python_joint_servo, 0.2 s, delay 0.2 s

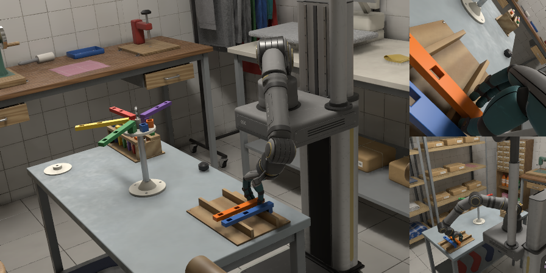R joints -49 65 4 70 -26 81 152, 376 269 43, -5 -6 -100, 3 -100 6, 27, tips 13 20 105, 18 59 106, 4 59 105. Torso joints 581. Base. Camera 1199 1418 775, -48 -81 -35, -84 54 -9
arm.servo_j([-0.851, 1.141, 0.065, 1.217, -0.460, 1.414, 2.646])
arm.gripper.move(0.027)
arm.move_thumb(0.013, 0.020, 0.105)
arm.move_index(0.018, 0.059, 0.106)
arm.move_middle(0.004, 0.059, 0.105)
torso.move(0.581)
base.move(0.000, 0.000, 0.000)

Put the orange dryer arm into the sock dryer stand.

arm.servo_j([-0.852, 1.140, 0.065, 1.218, -0.460, 1.413, 2.647])
arm.gripper.move(0.003)
arm.move_thumb(0.013, 0.027, 0.105)
arm.move_index(0.018, 0.051, 0.106)
arm.move_middle(0.004, 0.054, 0.105)
